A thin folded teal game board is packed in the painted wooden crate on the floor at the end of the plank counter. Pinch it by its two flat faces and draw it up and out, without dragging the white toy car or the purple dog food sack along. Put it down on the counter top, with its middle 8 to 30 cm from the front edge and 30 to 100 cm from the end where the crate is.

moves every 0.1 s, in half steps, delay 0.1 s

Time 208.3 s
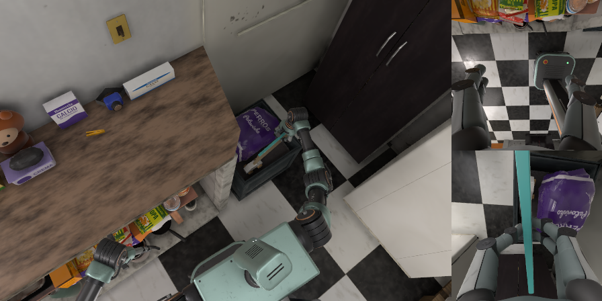C566 R589851430483599502430487570006t500489645i512512646m488512646e615798351 L431798276500600500586500551126t500575645i512426647m488426647e410735199

R481382493503482518500
R483384495505482517500
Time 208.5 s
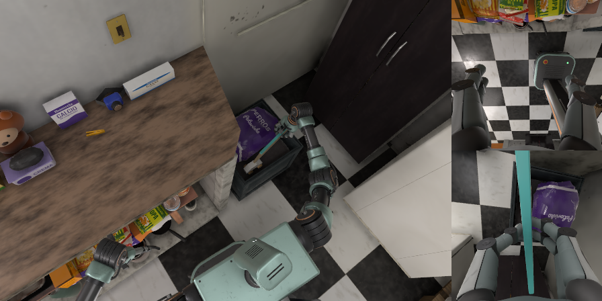C566 R588842429479598502427484567006t500489645i512512646m488512646e618795352 L431798276500600500586500551126t500575645i512426647m488426647e410735199

R483380495506482519500
R483384495506484519500
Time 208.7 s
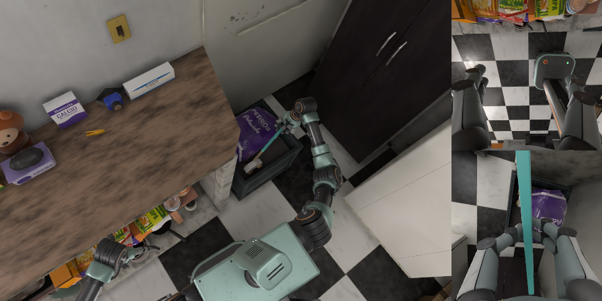C566 R586830429473596502424478562006t500489645i512512646m488512646e621791353 L431798276500600500586500551126t500575645i512426647m488426647e410735199

R482384493508484521500
R482384493508484523500
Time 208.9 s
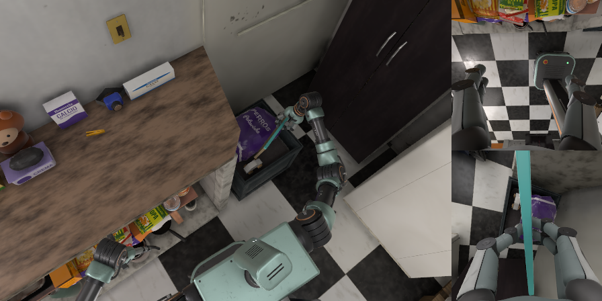C566 R583816429465594502423469555006t500489645i512512646m488512646e624786354 L431798276500600500586500551126t500575645i512426647m488426647e410735199

R482384491508484523500
R478382492510484523500
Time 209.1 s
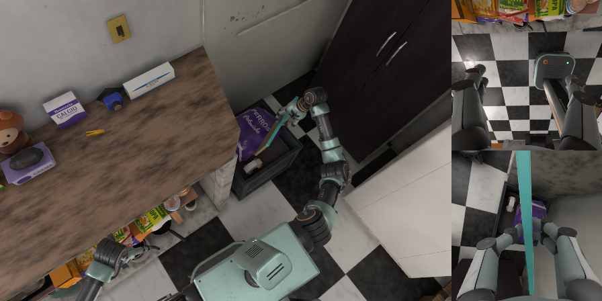C566 R581805428457590503422462550006t500489645i512511646m488512646e626782355 L431798276500600500586500551126t500575645i512426647m488426647e410735199

R474386489511484525500
R469388487511484526500m500478490
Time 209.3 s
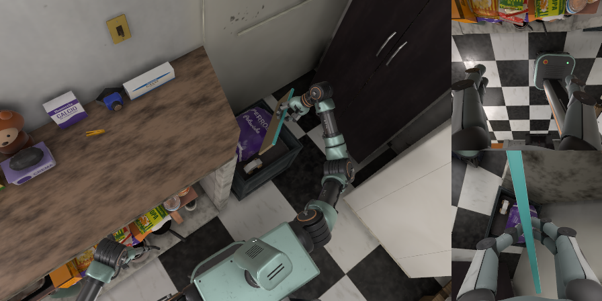C566 R579793427450587503423454543006t500489644i512511646m488515647e627778357 L431798276500600500586500551126t500575645i512426647m488426647e410735199

R461390485511484528500t500522488m500476488
R450394483511482528500t500520490i500480490m500473487
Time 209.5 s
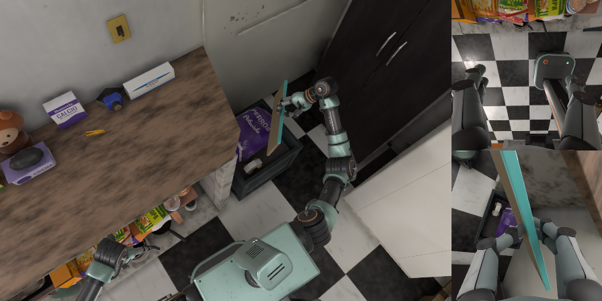C566 R575782426443582503424446537006t500491643i512513648m488517649e627775358 L431798276500600500586500551126t500575645i512426647m488426647e410735199

R436402481512480530500i500477488m500471485
R419412480512478532500t500518492m500473486
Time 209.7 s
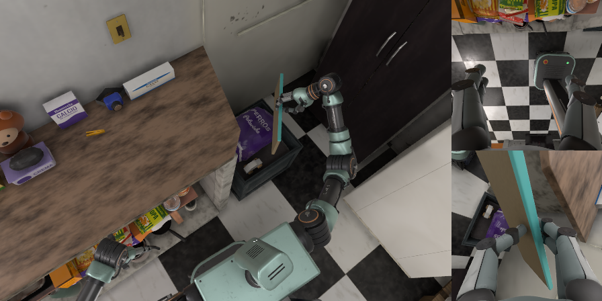C566 R573775424438579502425441530008t500491642i512514648m488519650e624774360 L431798276500600500586500551126t500575645i512426647m488426647e410735199

R394426478510478535500t500521490i500478488m500472486 L495500497
R368438479509480537500 L491502496e498518498
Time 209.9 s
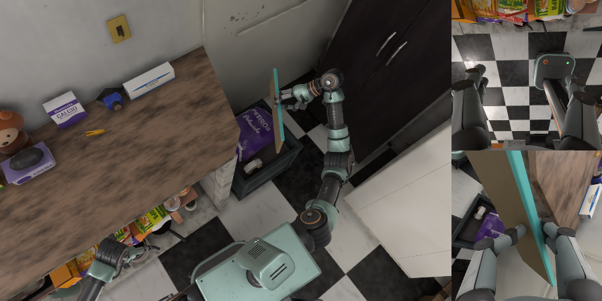C566 R568767422433574498427435520007t500490641i512512648m488517648e618774364 L432797277499600500586501551126t500575645i512426647m488426647e410736199

R374464476507482527500t500525487i500482490m500484493 Le496532499
R394476475506480523500i500483492m500486495 Le504480501
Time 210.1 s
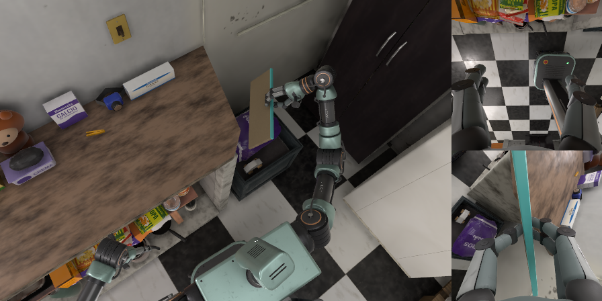C566 R548761419425565493434425511006t500488644i512510646m488512646e610776366 L430798276501600500586500552126t500575645i512426647m488426647e410739199

R402486473505480517500 L508496497
R402492473505482515500m500483493 L508496497e509456503
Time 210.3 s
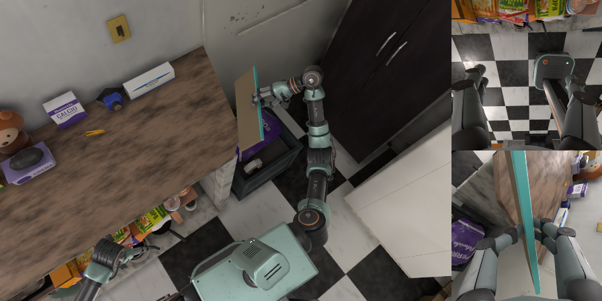C566 R538759416421561489438421505006t500490644i512511647m488514647e603778368 L430798276500600500586500551126t500575645i512426647m488426647e410734199

R393498473506482511500 Le504480501
R385500470506482509500i500480490m500481491
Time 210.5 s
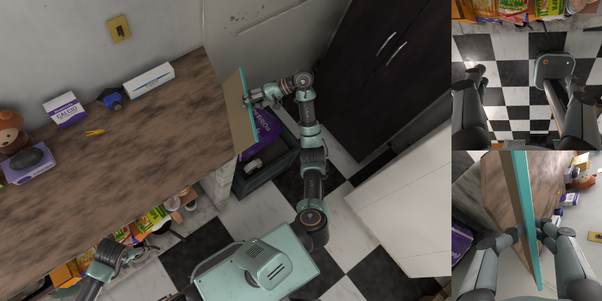C566 R531759414420558486441419501006t500490644i512512647m488514648e595780369 L431798276500600500586500551126t500575645i512426647m488426647e411731200

R386500468504482509500
R390500465504484509500
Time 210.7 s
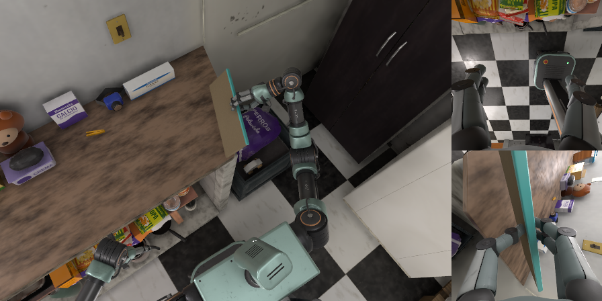C566 R519760411420557482443418496006t500490644i512512647m488514648e585782369 L431798276500600500586500551126t500575645i512426647m488426647e410734199

R394500464503484508500t500525486i500481491m500481492
R394500466503484508500
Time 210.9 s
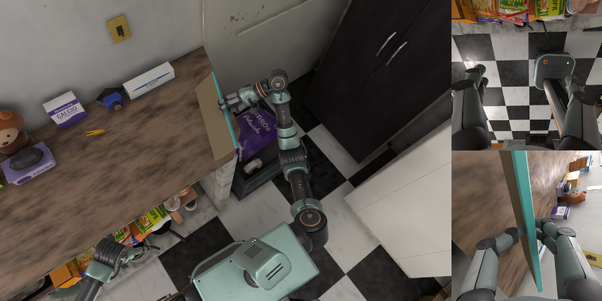C566 R505760407419554477446416491006t500490644i512512647m488514647e575783368 L430798276500600500586500551126t500575645i512426647m488426647e410734199

R394500464503484506500
R394500464503486506500
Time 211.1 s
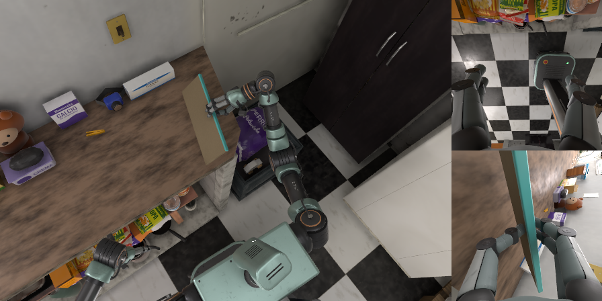C566 R494761403420553472449415487006t500490644i512512647m488514648e566783366 L431798276500600500586500551126t500575645i512426647m488426647e410734199

R392498463503486504500
R394500462503486504500t500525485m500481492
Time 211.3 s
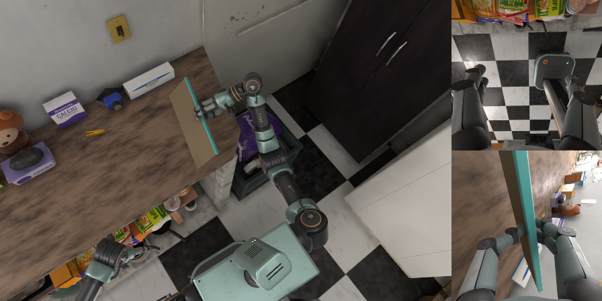C566 R482761400421552469450415483006t500490644i512512647m488515648e556782364 L431798276500600500586500551126t500575645i512426647m488426647e410734199

R395500460502484502500
R398504462502482500500
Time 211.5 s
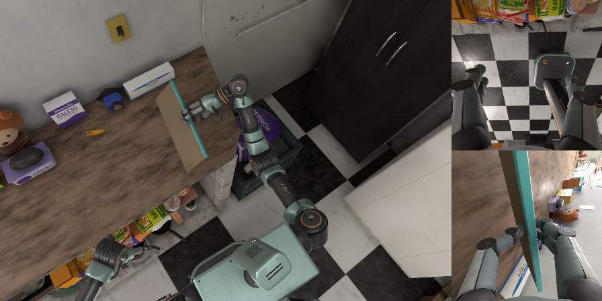C566 R471761396422552465452415480006t500490643i512512647m488515648e548779361 L430798276500600500586500551126t500575645i512426647m488426647e410734199

R395506460504480497500
R398510462506480497500
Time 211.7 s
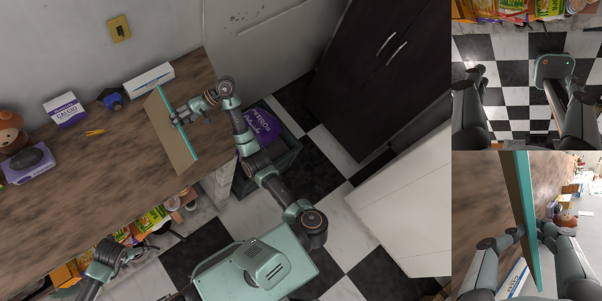C566 R460762392426553460452415476006t500491643i512512647m488515648e540774359 L430798276500600500586500551126t500575645i512426647m488426647e410735199

R406514466507480495500
R421520470507482493500
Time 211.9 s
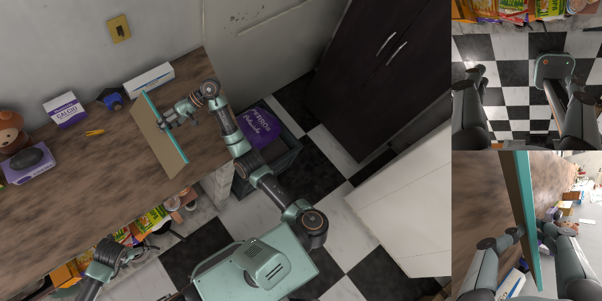C566 R452763389429555456453416472006t500491643i512512647m488515648e534767357 L430798276500600500586500551126t500575645i512426647m488426647e410735199

R446528473505488495500t500526484i500481491m500482492 L504498497
R470536479
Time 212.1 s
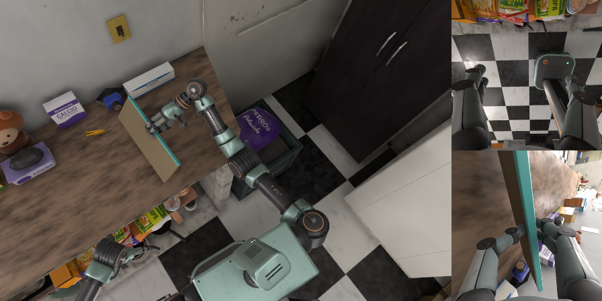C566 R443767385434558453452419466006t500491643i512512647m488515648e530760355 L430798276500600500586500551126t500575645i512426647m488426647e410734199

R483542487
R490540490
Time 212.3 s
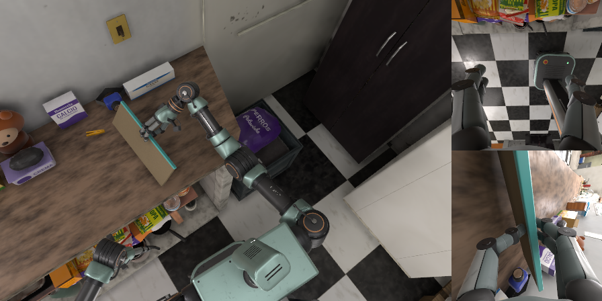C566 R441770383434559453452419466006t500491643i512513647m488515648e529763354 L430798276500600500586500551126t500575645i512426647m488426647e410734199

R497538494
R504536501
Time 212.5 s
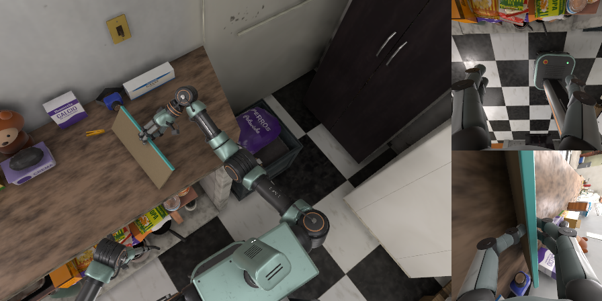C566 R440774383434558453453419466005t500491643i512513647m488514647e529765353 L431798276500600500586500551126t500575645i512426647m488426647e410734199

R511532504t500526483m500483494
R513526506
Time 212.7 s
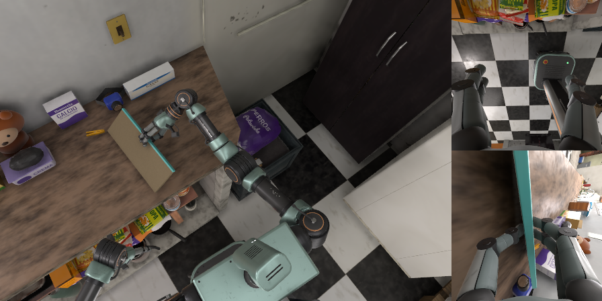C566 R440779383434558453453418466006t500490644i512512646m488513647e530767353 L431798276500600500586500551126t500575645i512426647m488426647e410734199

Ri500483493m500485495
hold
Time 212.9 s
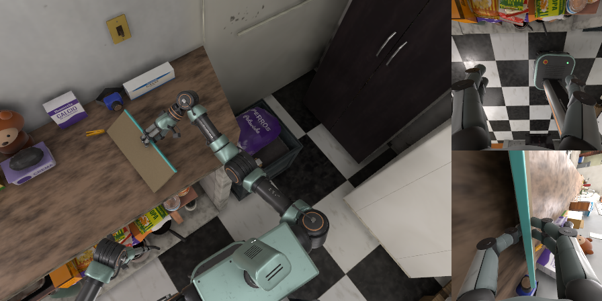C566 R441781384433558453453418467006t500489644i512512646m488513647e530769353 L431798276500600500586500551126t500575645i512426647m488426647e410734199

R504500499t500528481i500484495m500486496
hold
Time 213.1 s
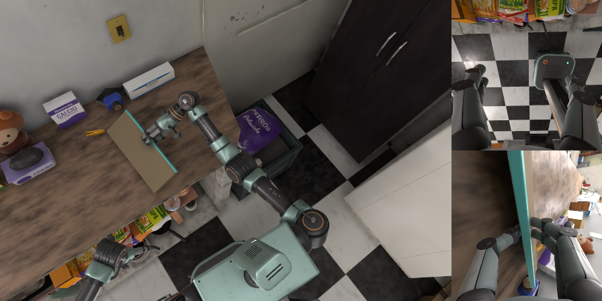C566 R441781384433558453453418467006t500489644i512512646m488513647e530769353 L431798276500600500586500551126t500575645i512426647m488426647e410734199

R502502500t500524485i500487496m500489497
R502502498t500509496i500495499m500495499
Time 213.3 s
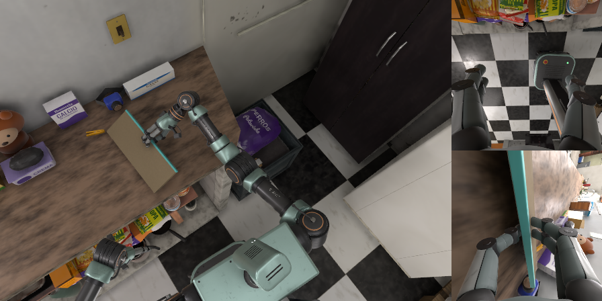C566 R441781384433557453453418467006t500489644i512512646m488513647e530769353 L431798276500600500586500551126t500575645i512426647m488426647e410734199

R502502498t500499500i500500499m500500499
R504504497t500499500i500502500m500502500
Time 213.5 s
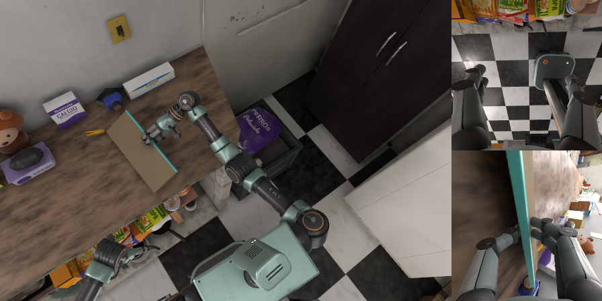C566 R441782384434558453453418467009t500486646i512512645m488513646e530769353 L431798276500600500586500551126t500575645i512426647m488426647e410734199

R504506499t500502499i500501500m500501500
R504506497504500497500t500502499i500502501m500502501
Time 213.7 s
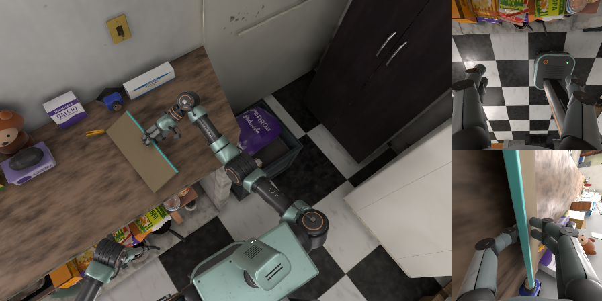C566 R441783384434558453453419466011t500486646i512513646m488514646e530770353 L430798276500600500586500551126t500575645i512426647m488426647e410734199

R502504498503500495500t500499498i500504500m500503500
R501502496503500495500t500490499i500512501m500510500
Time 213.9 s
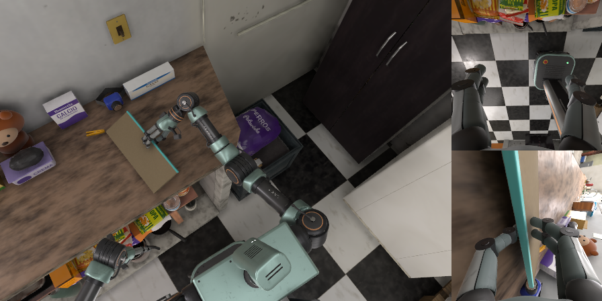C566 R441784384435560454451420465013t500485645i512514646m488515647e530769352 L431798276500600500586500551126t500575645i512426647m488426647e410734199

R502502498503500495500t500495500i500504501m500502500
R501500496504500497500t500488500i500509501m500508500
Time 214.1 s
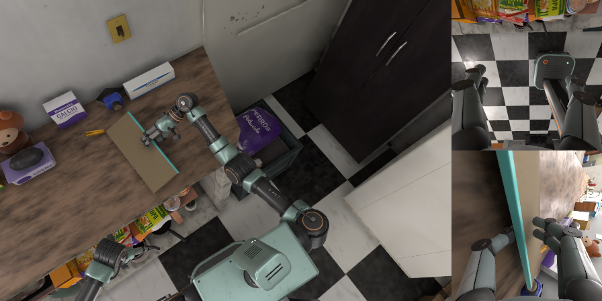C566 R441784383436561454450421465026t500478645i512521646m488520647e530769352 L430798276500600500586500551126t500575645i512426647m488426647e410734199

R499496496504500497500t500493499i500503500m500504500
R499496496503500495500t500488499i500508500m500509500
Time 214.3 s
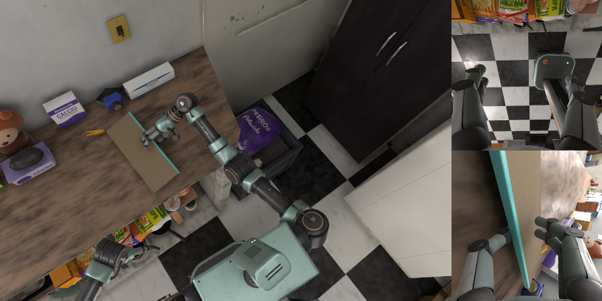C566 R441784383437563455449422463036t500470645i512524647m488524647e529769352 L431798276500600500586500551126t500575645i512426647m488426647e410734199

R499496496503500495500t500494499i500504500m500505500
R501496496503500495500t500492499i500507500m500507500
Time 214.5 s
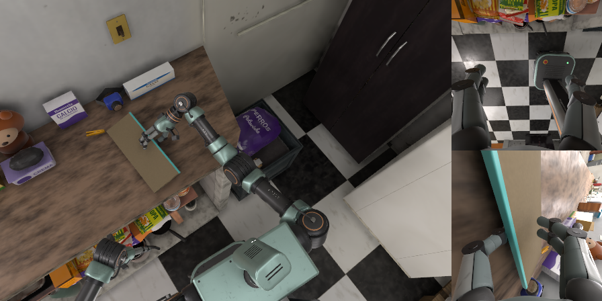C566 R440784383438564456448423463046t500465645i512527647m488528647e529767352 L431798276500600500586500551126t500575645i512426647m488426647e410734199

R501494496503500495500t500494500i500506500m500506500
R502494498503500495500t500494500i500507500m500506500
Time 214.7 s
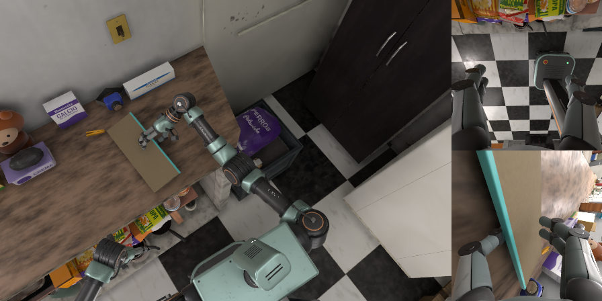C566 R440784383438566456447425462051t500462644i512530647m488530647e528767352 L431798276500600500586500551126t500575645i512426647m488426647e410734199

R502496498503500495500t500494500i500506500m500506500
R504498497503500495500t500495500i500505500m500505500
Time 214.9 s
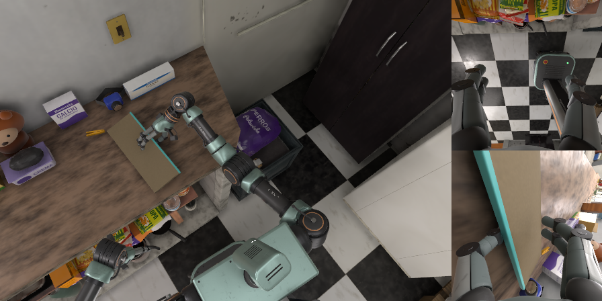C566 R440784383440567457445426461056t500460644i512534647m488534647e528765351 L431798276500600500586500551126t500575645i512426647m488426647e410734199

R504496497503500495500t500494500i500505500m500505500
R502496498503500495500t500493501i500505500m500505500
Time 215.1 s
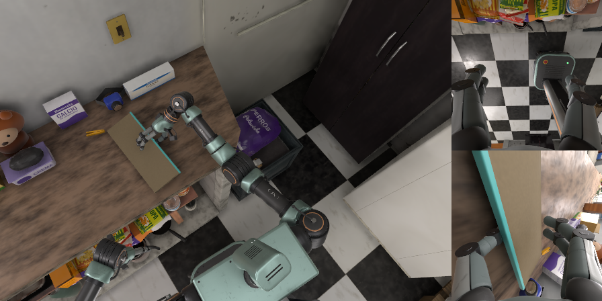C566 R440784382441569458444427460062t500458644i512537647m488537647e527765351 L431798276500600500586500551126t500575645i512426647m488426647e410734199

R502496498503500495500t500492501i500505500m500505500
R502496498503500495500t500492500i500505500m500505500
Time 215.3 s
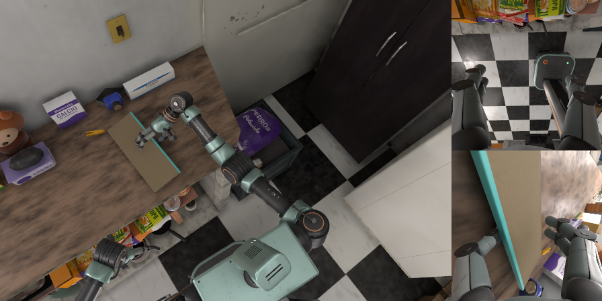C566 R439783382442570458443428460066t500457645i512539647m488539647e527763351 L431798276500600500586500551126t500575645i512426647m488426647e410734199

R502498498503500495500t500492500i500504500m500504500
R502498498504500497500t500490500i500505500m500505500
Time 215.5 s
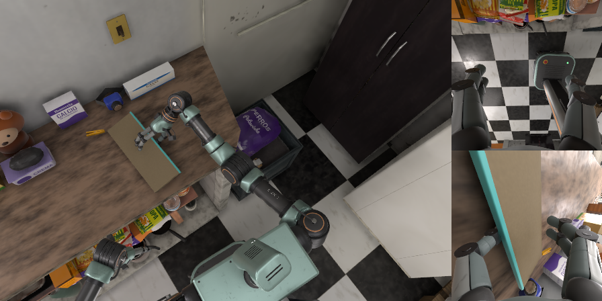C566 R439783382443571459442430459070t500455645i512542647m488542647e526762351 L431798276500600500586500551126t500575645i512426647m488426647e410733199

R502498498504500497500t500490500
R504498499503500495500t500488500i500505500m500505500
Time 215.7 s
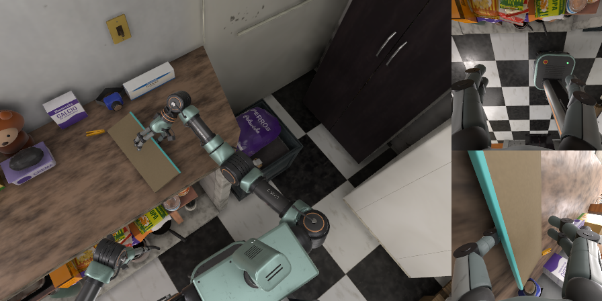C566 R439783382444572460441431458074t500453645i512545647m488545647e526762351 L431798276500600500586500551126t500575645i512426647m488426647e410733199

R506498501503500495500t500487500i500504500m500504500
R509500503t500486499i500506500m500506500
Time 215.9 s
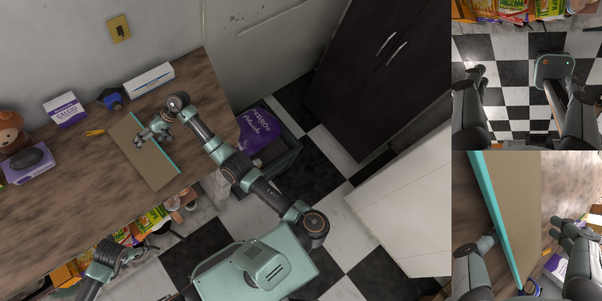C566 R439782382445574461440432457080t500450646i512547647m488547647e526761351 L431798276500600500586500551126t500575645i512426647m488426647e410733199

R511500504t500486499
R513500506t500484498i500505500m500505500
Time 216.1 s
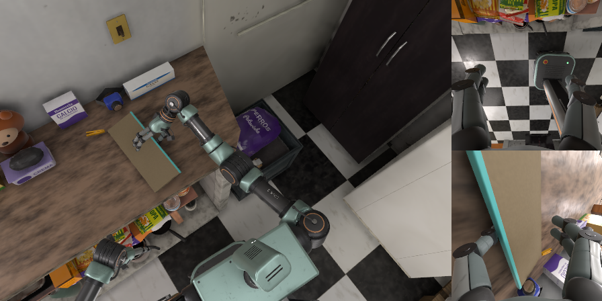C566 R439782382445574461440433456085t500448646i512550647m488550647e526761351 L430798276500600500586500551126t500575645i512426647m488426647e410733199

R514502508
R516502509t500483497i500505500m500505500
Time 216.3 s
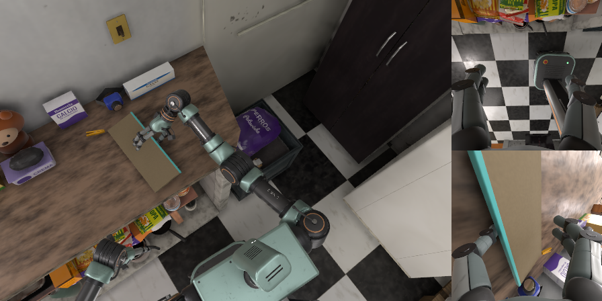C566 R440781383445574461440433456090t500445646i512553647m488553647e526761351 L431798276500600500586500551126t500575645i512426647m488426647e410733199

R518502511t500485497i500503500
R520500511t500481496i500506500m500506500
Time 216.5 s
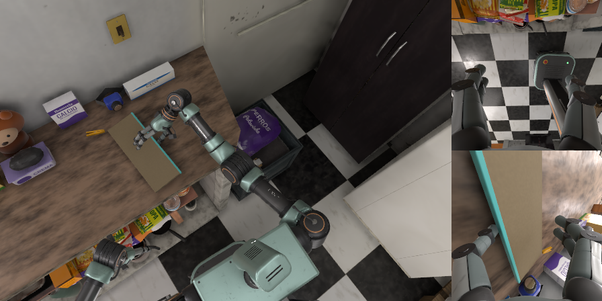C566 R442781384445574461440433456096t500442646i512555647m488555647e527761352 L431798276500600500586500551126t500575645i512426647m488426647e410733199

R521502513t500484496i500503499m500503499
R523502514t500482495i500506499m500506499
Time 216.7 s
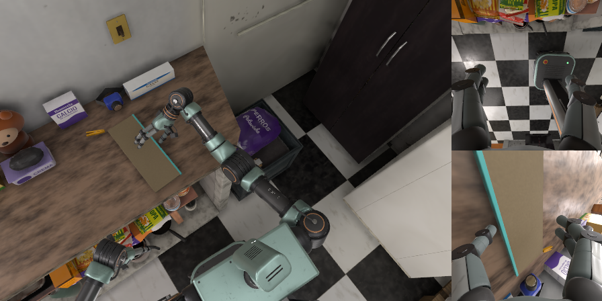C566 R443780385445574461440433456103t500437645i512558647m488558647e527761352 L431798276500600500586500551126t500575645i512426647m488426647e410733199

R525502516t500485496i500503500m500503500
R530492517t500484495i500506500m500506500
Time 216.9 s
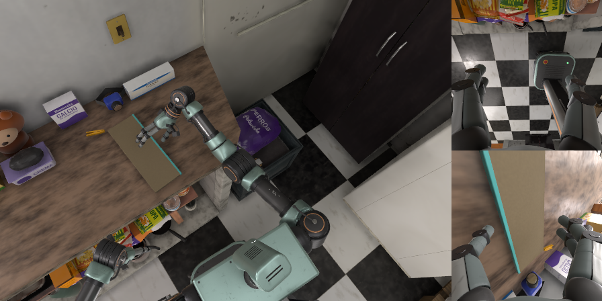C566 R446780387445574462440433456112t500432644i512561647m488561647e528761353 L431798276500600500586500551126t500575645i512426647m488426647e410733199

R534478520t500489497i500502500m500502500
R537456524t500489497i500506500m500506500
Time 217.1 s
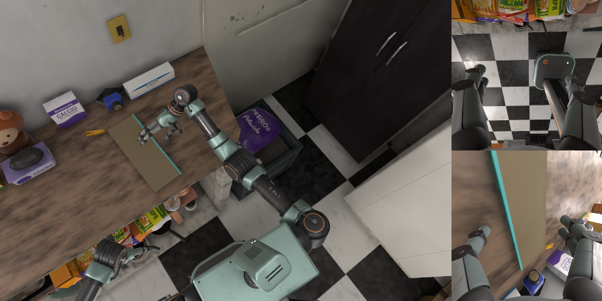C566 R449778389445574461440433457123t500423641i512563647m488563647e530761354 L430798276500600500586500551126t500575645i512426647m488426647e410733199

R536434522t500503502i500503500m500503500
R531424515500500500500t500505504i500507500m500506500
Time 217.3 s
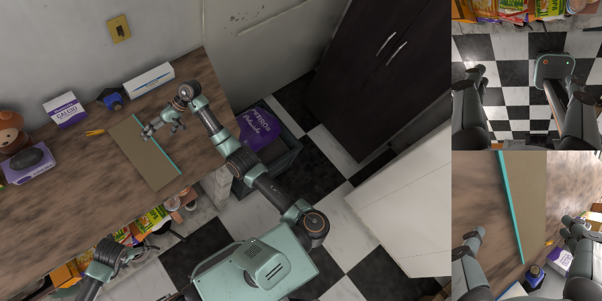C566 R451772391445574461440433457126t500422641i512566647m488567647e531757356 L431798276500600500586500551126t500575645i512426647m488426647e410734199

R522434510t500506504i500504500
R513458504t500504503
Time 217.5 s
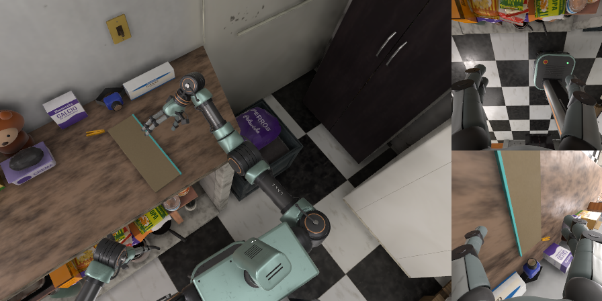C566 R454764393445574461440433457126t500427645i512570647m488570647e532752358 L431798276500600500586500551126t500575645i512426647m488426647e410734199

R508482501
hold
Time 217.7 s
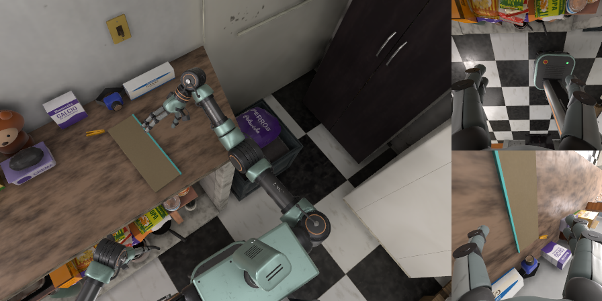C566 R454763392446574461440433457125t500428645i512570647m488570647e532750358 L431798276500600500586500551126t500575645i512426647m488426647e410735199

hold
R504498499
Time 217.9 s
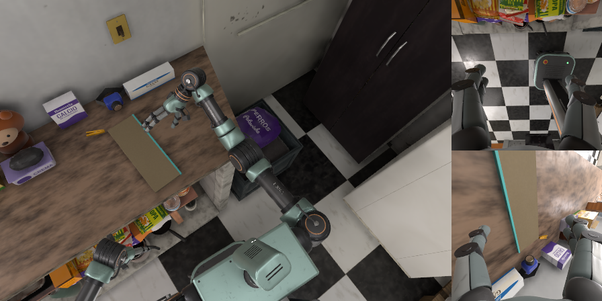C566 R454763393445574461440433457125t500429646i512570647m488570647e532750358 L431798276500600500586500551126t500575645i512426647m488426647e410734199

hold
hold
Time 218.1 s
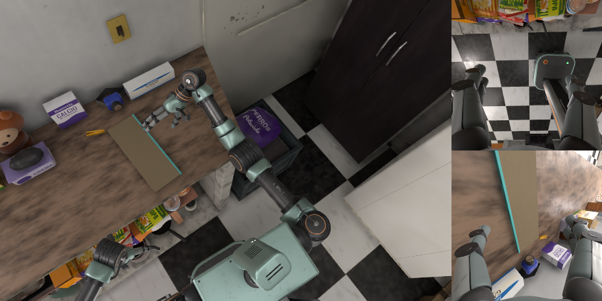C566 R454763393445574461440433457125t500429646i512570647m488570647e532750358 L431798276500600500586500551126t500575645i512426647m488426647e410734199

hold
hold
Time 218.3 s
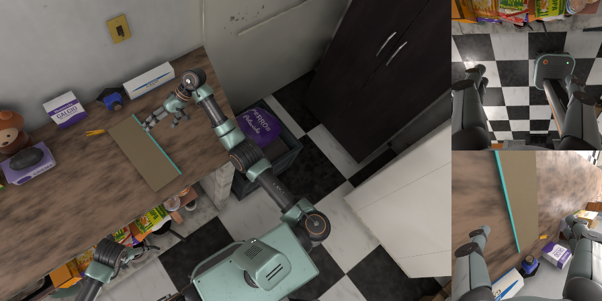C566 R454763393445574461440433457125t500429646i512570647m488570647e532750358 L431798276500600500586500551126t500575645i512426647m488426647e410734199

hold
hold
